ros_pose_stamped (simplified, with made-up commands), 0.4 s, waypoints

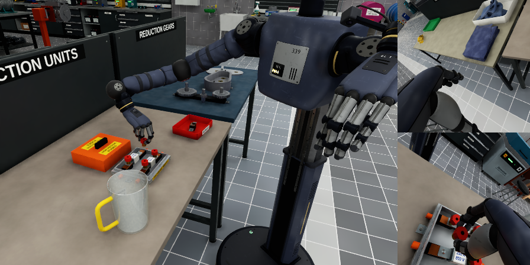R 486 -352 103, 0 1 -100, -44 90 1, 20, tips 15 29 124, 23 63 126, 6 64 125, -10 41 57, -22 41 52. L 439 370 447, 0 0 -100, -100 0 0, 96, tips 15 12 123, 21 -106 124, 4 -106 125, -13 -107 122, -28 -104 102. Base. Camera 864 549 659, -51 -71 -48, -82 58 2
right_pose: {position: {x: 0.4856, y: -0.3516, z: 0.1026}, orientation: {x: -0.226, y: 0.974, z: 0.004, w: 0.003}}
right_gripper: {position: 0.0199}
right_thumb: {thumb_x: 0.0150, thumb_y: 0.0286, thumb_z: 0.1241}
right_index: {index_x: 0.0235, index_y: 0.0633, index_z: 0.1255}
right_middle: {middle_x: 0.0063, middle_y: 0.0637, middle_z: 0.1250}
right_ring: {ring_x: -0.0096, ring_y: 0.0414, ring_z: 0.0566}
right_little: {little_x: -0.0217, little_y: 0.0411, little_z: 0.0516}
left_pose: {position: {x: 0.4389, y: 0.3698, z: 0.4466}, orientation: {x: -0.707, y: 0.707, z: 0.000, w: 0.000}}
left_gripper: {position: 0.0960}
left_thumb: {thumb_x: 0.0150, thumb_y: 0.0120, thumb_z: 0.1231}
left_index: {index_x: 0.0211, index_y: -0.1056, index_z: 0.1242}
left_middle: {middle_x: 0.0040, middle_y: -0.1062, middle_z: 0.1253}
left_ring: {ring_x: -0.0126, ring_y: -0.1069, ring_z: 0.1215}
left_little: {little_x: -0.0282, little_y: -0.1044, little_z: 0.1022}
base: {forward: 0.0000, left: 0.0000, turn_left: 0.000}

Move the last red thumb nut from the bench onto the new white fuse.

right_pose: {position: {x: 0.5013, y: -0.3740, z: 0.0752}, orientation: {x: -0.361, y: 0.933, z: 0.001, w: 0.001}}
right_gripper: {position: 0.0050}
right_thumb: {thumb_x: 0.0170, thumb_y: 0.0457, thumb_z: 0.1189}
right_index: {index_x: 0.0219, index_y: 0.0535, index_z: 0.1226}
right_middle: {middle_x: 0.0060, middle_y: 0.0566, middle_z: 0.1218}
right_ring: {ring_x: -0.0102, ring_y: 0.0419, ring_z: 0.0562}
right_little: {little_x: -0.0215, little_y: 0.0416, little_z: 0.0512}
left_pose: {position: {x: 0.4388, y: 0.3703, z: 0.4464}, orientation: {x: -0.707, y: 0.707, z: 0.000, w: 0.000}}
base: {forward: -0.0001, left: 0.0000, turn_left: 0.000}
